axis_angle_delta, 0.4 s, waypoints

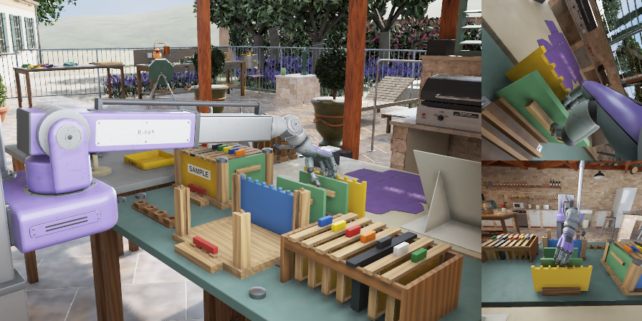R 887 -77 921, 1 -35 -94, 100 0 1, 27, tips 16 26 122, 21 69 122, 4 69 123, -12 69 120, -27 71 108. Base. Camera -319 -1087 1398, 62 74 -25, 76 -65 0

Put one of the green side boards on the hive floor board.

position: 0.0 0.0 -0.2; rotation: 0.95 0.15 0.27 0.9; gripper: 1.3; thumb: 0.0 1.7 -0.2; index: 0.1 -0.5 0.0; middle: 0.0 -0.6 0.1; little: 0.0 0.1 0.0
base: 0.0 0.0 0.0
